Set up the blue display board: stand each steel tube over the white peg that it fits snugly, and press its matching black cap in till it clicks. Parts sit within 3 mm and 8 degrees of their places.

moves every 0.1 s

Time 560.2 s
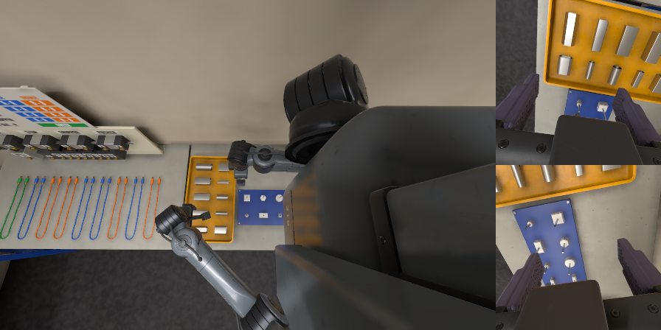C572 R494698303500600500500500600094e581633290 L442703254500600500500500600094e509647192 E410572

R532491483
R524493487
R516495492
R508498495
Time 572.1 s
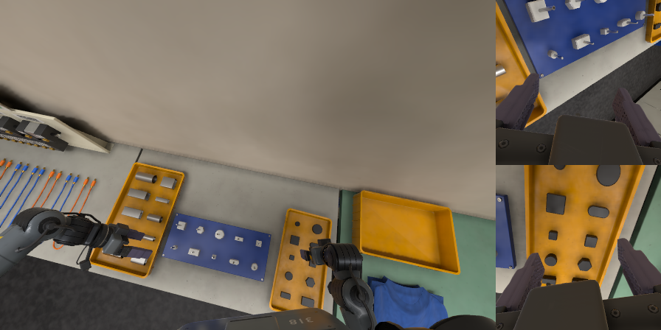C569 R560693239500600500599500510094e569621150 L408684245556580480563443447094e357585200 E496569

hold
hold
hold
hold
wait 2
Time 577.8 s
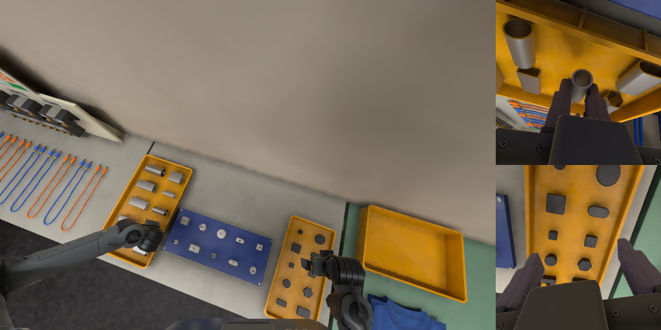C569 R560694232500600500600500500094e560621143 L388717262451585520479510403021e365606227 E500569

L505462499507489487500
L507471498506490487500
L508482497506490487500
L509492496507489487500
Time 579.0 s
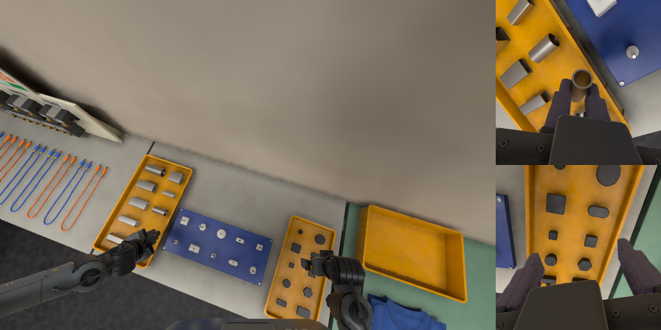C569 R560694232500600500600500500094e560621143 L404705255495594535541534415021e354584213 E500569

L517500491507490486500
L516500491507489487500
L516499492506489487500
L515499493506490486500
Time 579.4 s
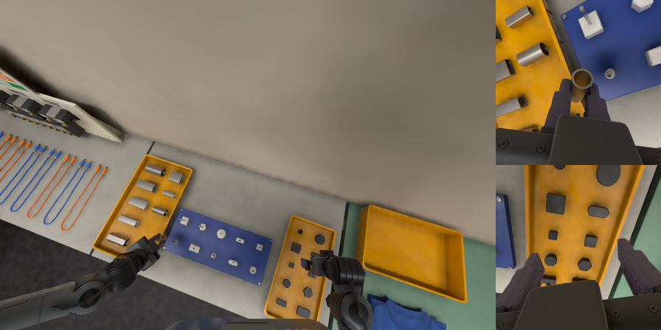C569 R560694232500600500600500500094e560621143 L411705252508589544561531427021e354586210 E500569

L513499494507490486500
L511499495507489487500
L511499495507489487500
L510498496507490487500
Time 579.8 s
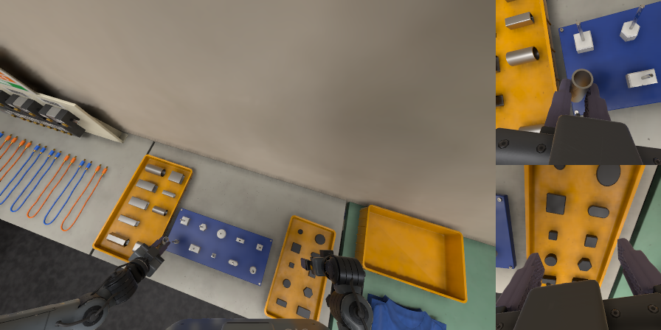C569 R560694232500600500600500500094e560621143 L416705249517581556578523442021e355590208 E500569

L508498497507490487500
L507498498507489486500
L505499499507489487500
L504501499507490487500
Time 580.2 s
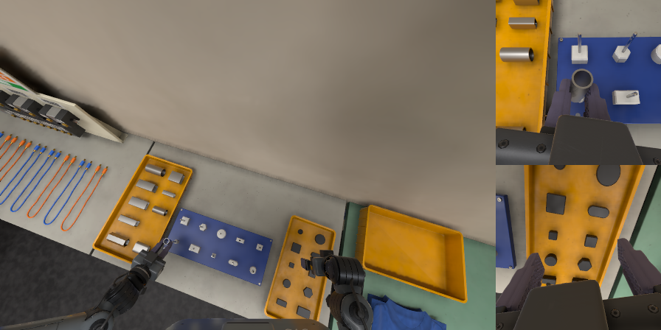C569 R560694232500600500600500500094e560621143 L419704249523570567590511457021e357595205 E500569

L503503500507490487500
L502504501505491489500
L501503501504493492500
L500502501
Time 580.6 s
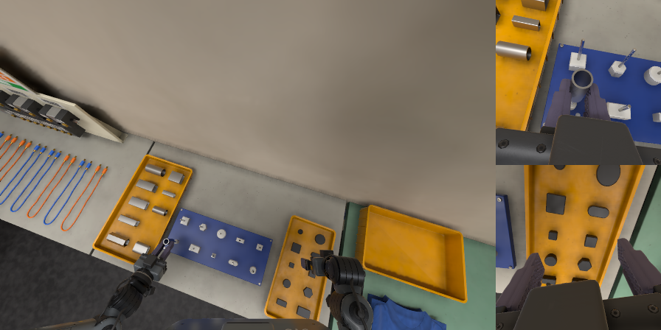C569 R560694232500600500600500500094e560621143 L420705249524562575595501468021e360602202 E500569

L500501499501499499500
hold
L500500500
L500501500e500501504
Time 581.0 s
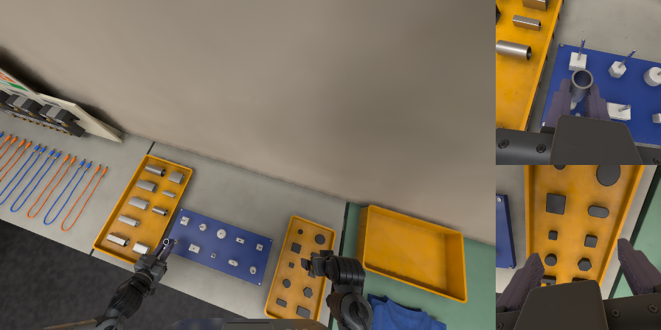C569 R560694232500600500600500500094e560621143 L420706249524561575595500469021e360603202 E500569

L500507500
L500513500499501500500
L500518499
L499520500
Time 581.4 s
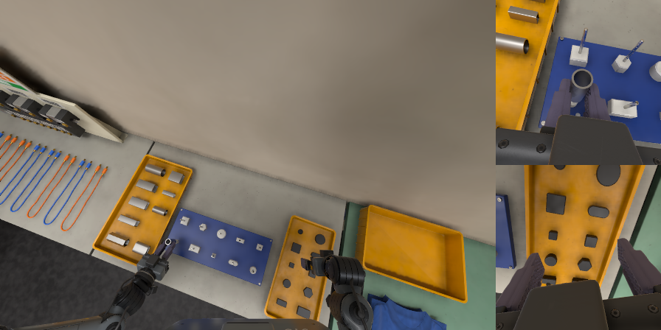C569 R560694232500600500600500500094e560621143 L419712249525562575595500468021e362606203 E500569

L500517500
L500512500
L499509500
L500507500
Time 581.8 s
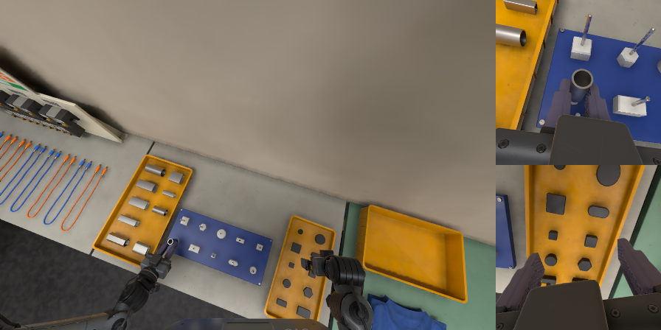C569 R560694232500600500600500500094e560621143 L419717249525562575595500468021e365610203 E500569

L500508499
L500508500
L500508500
L500508500
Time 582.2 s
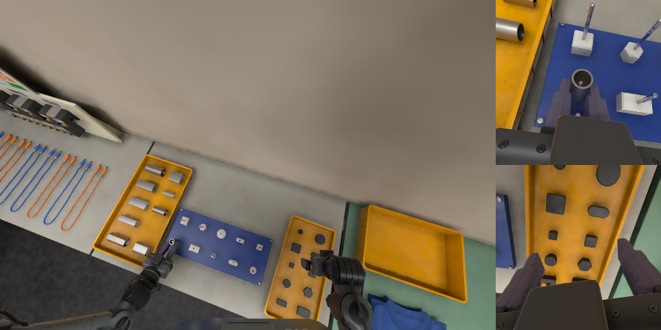C569 R560694232500600500600500500094e560621143 L419721249525562575595500468021e366613202 E500569

L500507500
L500504500
L500502500
hold
hold
L500500500500500500516
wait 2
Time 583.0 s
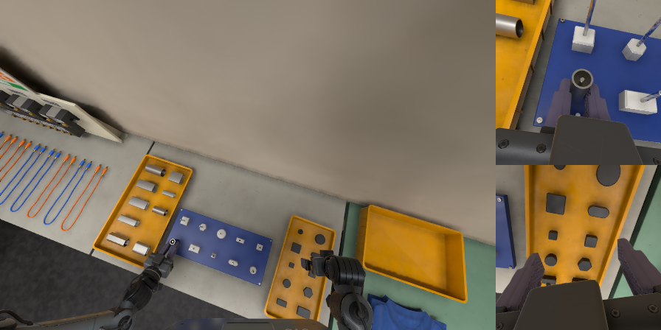C569 R560694232500600500600500500094e560621143 L419723249525562575595500468021e367614202 E500569

hold
hold
hold
hold
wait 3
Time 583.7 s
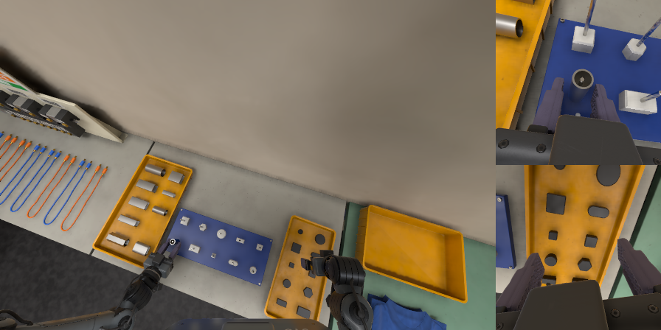C569 R560694232500600500600500500094e560621143 L419723249525562575595500468037e367614202 E500569

L500494500499503502500
L500486499498506505500
L498476499497510508500
L498470498497512510500
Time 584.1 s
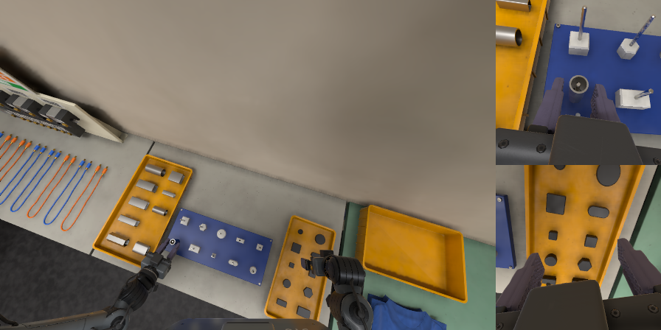C569 R560694232500600500600500500094e560621143 L420718248526565572593504462037e363607204 E500569

L496474499497513512500
L496483498496514512529
L494492498496513512500
L492499498496512512500
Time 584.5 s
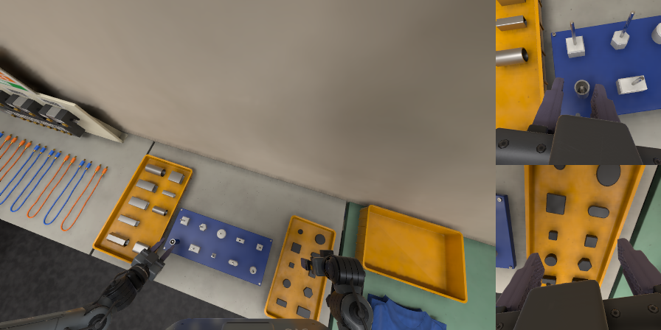C569 R560694232500600500600500500094e560621143 L418708248527573562581517444037e357594206 E500569

L491501498496512513500
L489501498496512513500
L487501497496512513500
L486502497496511514500
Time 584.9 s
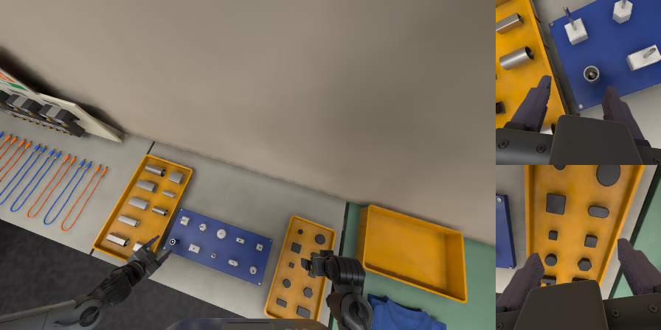C569 R560694232500600500600500500094e560621143 L412709246522583552562529427066e355589208 E500569

L485501498496511514500
L483501498496511514500
L480501497496510514500
L480501497496510514500
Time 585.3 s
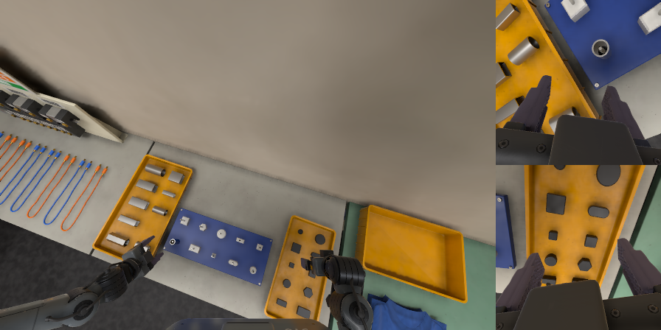C569 R560694232500600500600500500094e560621143 L405709245511589544542536417066e354585209 E500569

L480501497495510515500
L480501497495509515500
L481500498495509515500
L482500498495509515500
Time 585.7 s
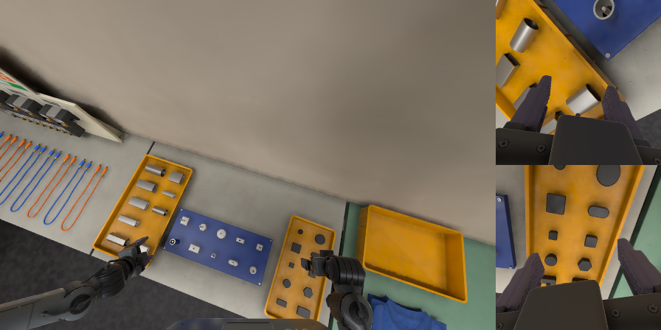C569 R560694232500600500600500500094e560621143 L396710244495593537520537409066e353582209 E500569

L483500498495509515500
L484500498494508515500
L486500498494508515500
L487500498494508515500
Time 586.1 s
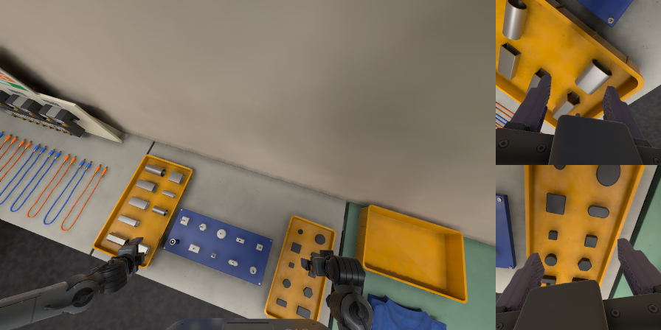C569 R560694232500600500600500500094e560621143 L389710243481593531502532405066e353583210 E500569

L488500498494508515500
L489499498494508515500
L490500498493507515500
L491502499493507515500e505515509
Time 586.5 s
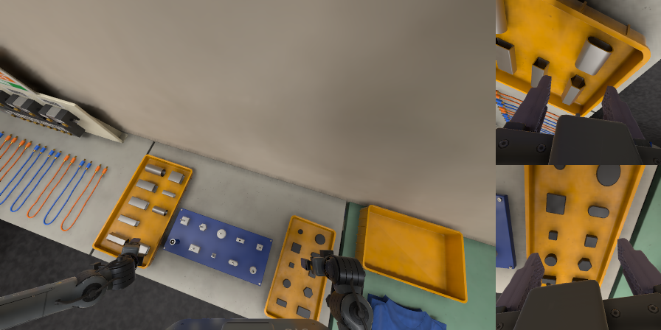C569 R560694232500600500600500500094e560621143 L384709242461589525482519404066e354588211 E500569

L493507500493507515500
L495512500493507515500
L497512498493505513500
L498509499495504509500
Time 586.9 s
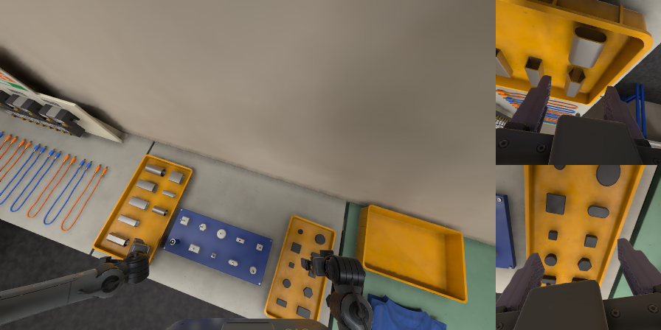C569 R560694232500600500600500500094e560621143 L381713242446582521470505405066e358598215 E500569

L498504500498502505500
hold
hold
L499511500499500500494
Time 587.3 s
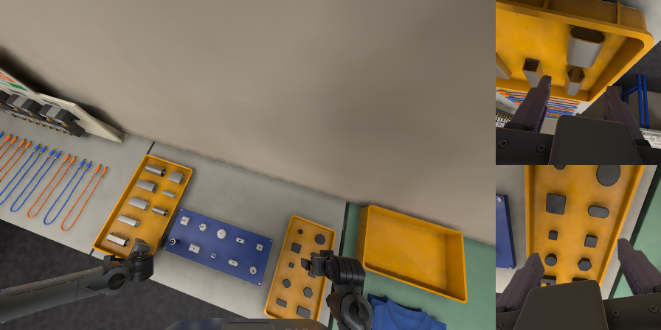C569 R560694232500600500600500500094e560621143 L381715242441578520468500405066e359600217 E500569

L498522501
L500527501
L500528500
L500522500
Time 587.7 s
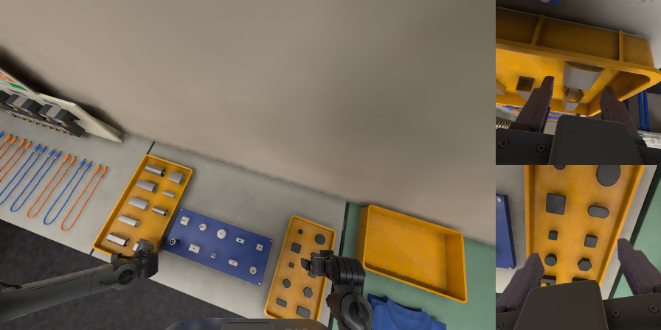C569 R560694232500600500600500500094e560621143 L380726242441579519468499405060e364608217 E500569

L500514500
L500506500
L500502500
hold
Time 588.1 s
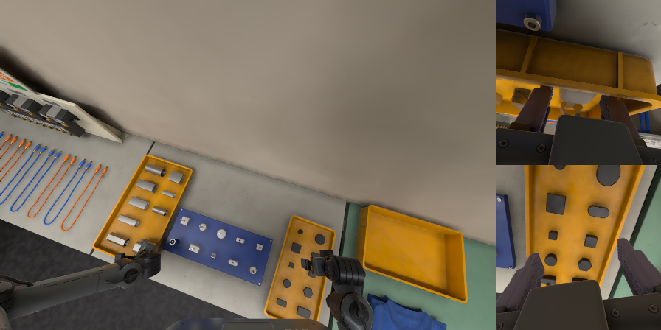C569 R560694232500600500600500500094e560621143 L380730242441579519468499405060e365610218 E500569

L500500500500500499460
L500500500500500499460
L500500500500500500460
hold
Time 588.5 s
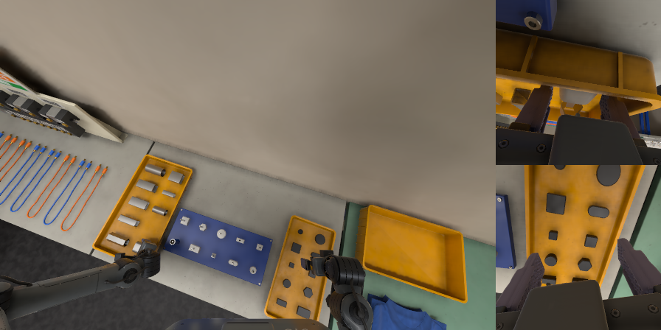C569 R560694232500600500600500500094e560621143 L380730242442579519468500405057e365610218 E500569

hold
L500499500500500500460
L500499500500500500490
L499500500500500500490
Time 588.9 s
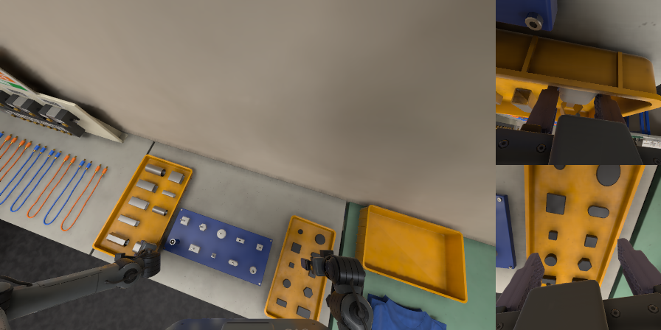C569 R560694232500600500600500500094e560621143 L380730242442579519468500405045e365610218 E500569

L499500500500500500490
hold
hold
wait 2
L500494500501499499500
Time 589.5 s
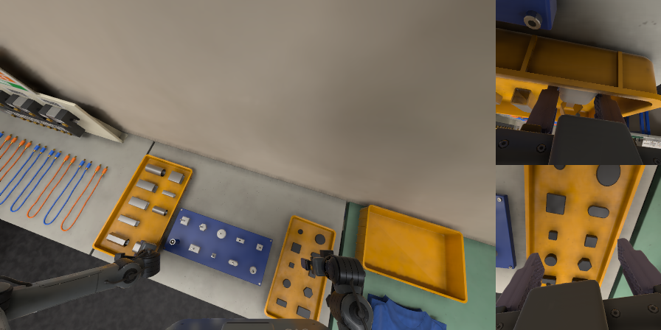C569 R560694232500600500600500500094e560621143 L380729242442579520468500405045e365610218 E500569

L501486500502498497500
L503474500503494493500
L506464499505491489500
L509460499507490487500
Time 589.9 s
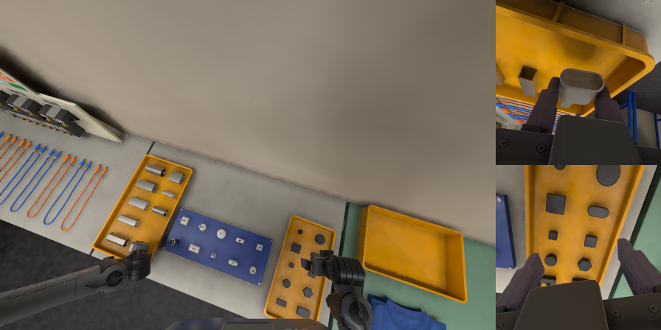C569 R560694232500600500600500500094e560621143 L382719242449584519476508403045e359600213 E500569

L514462498507490487500
L519471498506490487500
L523482497506489486500
L527491496507489486500
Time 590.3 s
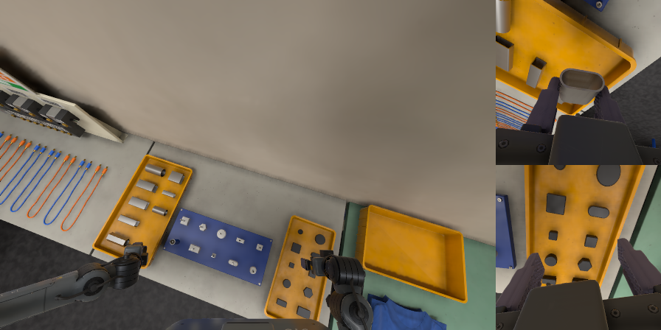C569 R560694232500600500600500500094e560621143 L391705241466592521498522402045e354587210 E500569

L530498495507489487500
L535501494507490487500
L540500494507490487500
L543500494507489487500
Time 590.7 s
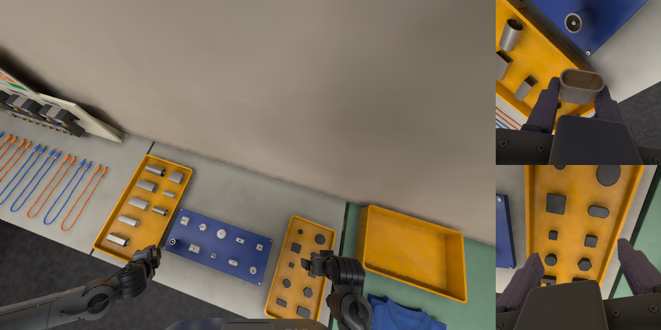C569 R560694232500600500600500500094e560621143 L408705238481594527519530407045e355590209 E500569

L547500493507490486500
L551500492507490486500
L553500492507490487500e518540493
L554500492507489487500
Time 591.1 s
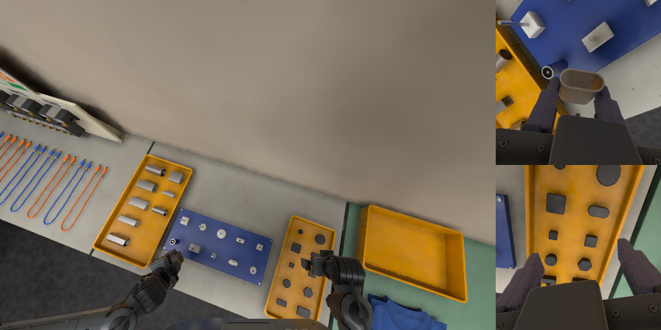C569 R560694232500600500600500500094e560621143 L431705235496594535541533415045e361604205 E500569

L553499493507489487500
L552499492506489487500
L551500492507489487500
L548499493507490487500
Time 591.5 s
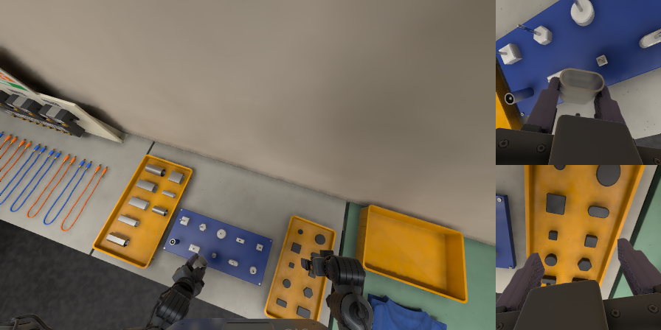C569 R560694232500600500600500500094e560621143 L454705231508589544561531427045e374622198 E500569

L544498494507490487500
L540498495507489486500e526521488
L536499495507489486500
L531498497507490487500
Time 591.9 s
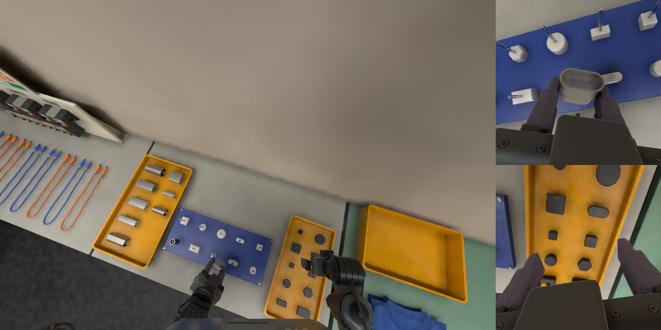C569 R560694232500600500600500500094e560621143 L471704229517581556577524441045e385631192 E500569

L527498497506490487500
L522498497506490486500e515505482
L518498498507490486500e513503480
L513500498507490487500e512503486
